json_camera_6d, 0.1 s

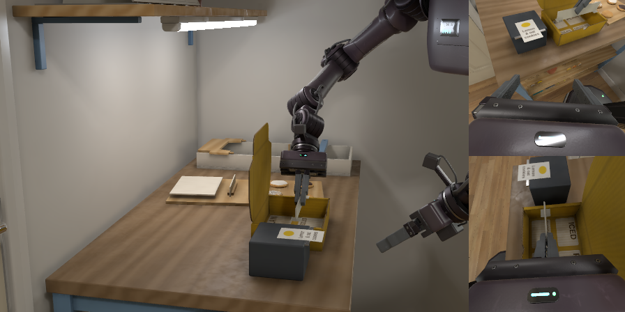R 156 103 1386, -14 88 -46, -98 -5 21, 2. L 315 154 1115, -57 52 64, 67 -16 72, 110. Base. Camera 509, 0 -97 -23
{"right": {"position": [0.156, 0.103, 1.386], "rotation": [-0.165, -0.482, -0.861, -0.976, -0.046, 0.213], "gripper": 0.002}, "left": {"position": [0.315, 0.154, 1.115], "rotation": [-0.475, -0.840, 0.263, 0.674, -0.155, 0.722], "gripper": 0.110}, "base": [0.000, 0.000, 0.000]}

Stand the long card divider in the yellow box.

{"right": {"position": [0.147, 0.124, 1.394], "rotation": [-0.166, -0.481, -0.861, -0.976, -0.045, 0.213], "gripper": 0.000}, "left": {"position": [0.315, 0.154, 1.115], "rotation": [-0.474, -0.840, 0.264, 0.674, -0.154, 0.722], "gripper": 0.110}, "base": [0.000, 0.000, 0.000]}
